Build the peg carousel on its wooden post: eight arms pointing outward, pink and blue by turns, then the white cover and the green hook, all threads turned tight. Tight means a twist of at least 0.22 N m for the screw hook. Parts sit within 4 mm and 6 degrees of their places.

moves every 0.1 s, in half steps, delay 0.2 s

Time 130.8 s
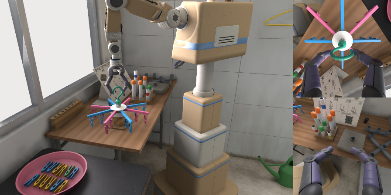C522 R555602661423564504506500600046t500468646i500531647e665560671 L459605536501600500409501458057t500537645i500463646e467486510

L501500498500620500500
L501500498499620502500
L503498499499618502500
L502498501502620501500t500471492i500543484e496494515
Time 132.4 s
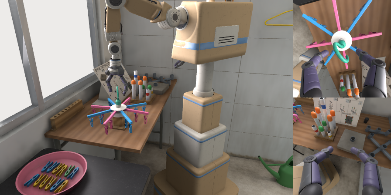C522 R555602661423564504506500600046t500468646i500531647e665559671 L459605536500600500405500533073t500545645i500455646e467485512

L503496497500382500500
L503496499500382500500e500504496
L504496500500380500500
L504498500500382500500
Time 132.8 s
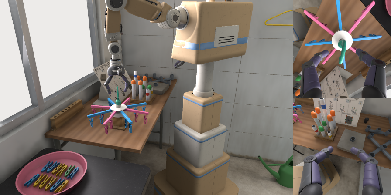C522 R555602661423564504506500600046t500468646i500531647e665559671 L459605536500600500414500448073t500545645i500455646e467486510

L502498501502380501500
L503498499499382502500
L503496499500380500500
L503496499500384500500t500494501i500507501
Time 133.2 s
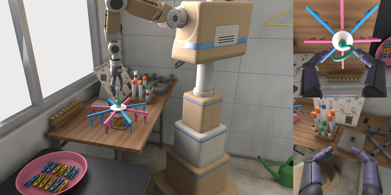C522 R555602661423564504506500600046t500468646i500531647e665559671 L459605536500600500483500401073t500545645i500455646e468488508

L503496499500400500500t500487501i500513501
L503496499500422500500i500512500
L504498500500456500500t500496499i500506499
Lt500484496i500523494
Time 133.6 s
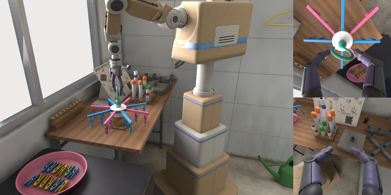C522 R555602661423564504506500600046t500468646i500531647e665559671 L459605536500600500558500418056t500536646i500463647e468489506

Lt500493499i500509499
L503496499t500483496i500522494
L503496499499504502500t500506502i500491503
L503494499499514502500t500508502
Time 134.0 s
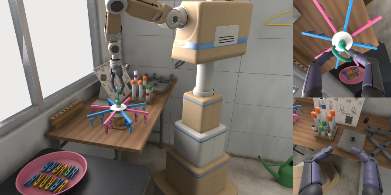C522 R555602661423564504506500600046t500468646i500531647e665559671 L459605536501600500568500426028t500524644i500479644e468490506

L503492499500532500500
L503494499500570500500e499488508
L503496499500604500500
L503496499500620500500t500501500
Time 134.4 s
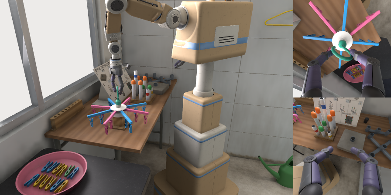C522 R555602661423564504506500600046t500468646i500531647e665559671 L459604536500600500554500416041t500530646i500472647e468489506

L503496499500624500500i500499500
L503498499500624500500
L503498499500624500500
L503498499500624500500
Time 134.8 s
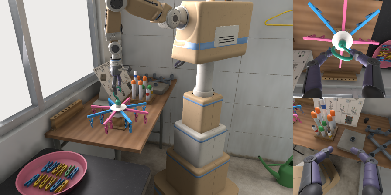C522 R555602661423564504506500600046t500468646i500531647e665559671 L459604536500600500471500404044t500530646i500470647e468487508

L503496499498624499500e496492515
L503496499500622500500
L502498501500624500500
L504498502500622500500i500500499
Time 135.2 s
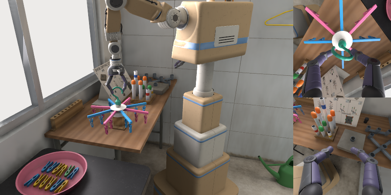C522 R555602661423564504506500600046t500468646i500531647e665559671 L459605536500600500407500464044t500531646i500470647e467486510

L503496499500622500500
L503496497500624500500
L503498499500608500500t500507500i500494500e496492515
L504498500500524500500t500517500i500484500
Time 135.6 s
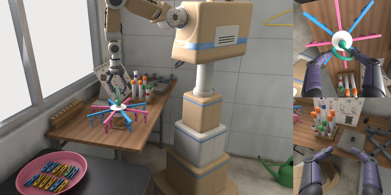C522 R555602661423564504506500600046t500468646i500531647e665559671 L459605536500600500413500550044t500531646i500469646e467485512

L504496500499436502500t500518500i500483500
L503496499501390503500t500509500i500490500
L503498499502380501500t500500499i500498500
L503498499500382500500t500497500i500502500
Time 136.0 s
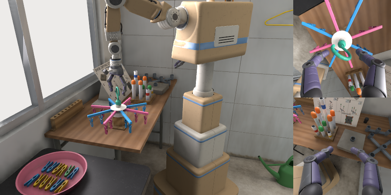C522 R555602661423564504506500600046t500468646i500531647e665559671 L459605536500600500413500548075t500547646i500455646e467484513

L503496499500382500500
L503496499500382500500
L503496499500380500500e501504494
L503498499500380500500
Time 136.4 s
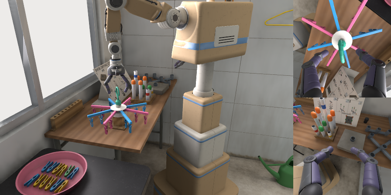C522 R555602661423564504506500600046t500468646i500531647e665559671 L459605536500600500406500465073t500545646i500455646e467486510

L503498499500382500500
L503498499500380500500
L504496500499378502500
L504496500499380502500
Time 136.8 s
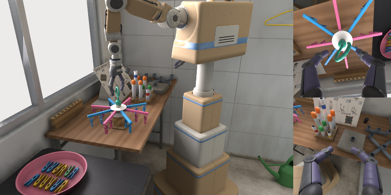C522 R555602661423564504506500600046t500468646i500531647e665559671 L459605536500600500467500406072t500545646i500456646e468487508

L503496499502384501500t500495500i500506500
L503496499502398501500t500489500i500512500
L503498499500422500500t500489500i500512500e499502502
L503498499500458500500t500497500i500505500
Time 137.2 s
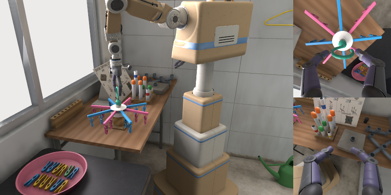C522 R555602661423564504506500600046t500468646i500531647e665559671 L459605536500600500549500413067t500542646i500458646e468489506

L503496499500484500500t500485497i500522495
Lt500494499i500508499
Lt500481495i500525492
Lt500504501i500492502
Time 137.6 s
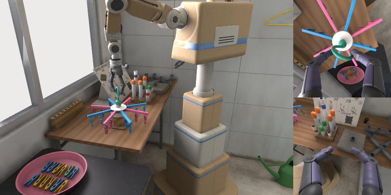C522 R555602661423564504506500600046t500468646i500531647e665560671 L459605536500600500571500430037t500529645i500475645e468489506

L503498499500508500500t500507502i500488503
L503498499500518500500t500512503i500481505
L503498499500548500500t500504501i500493501
L503496499500588500500i500499500
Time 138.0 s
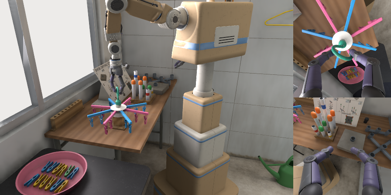C522 R555602661423564504506500600046t500468646i500531647e665560671 L459605536500600500568500427040t500530646i500472646e468489506

L503496499500612500500t500498500i500502500
L503496499500620500500t500495499i500507499
L502498501500626500500t500490498i500515497
L504498500500626500500t500488497i500518495
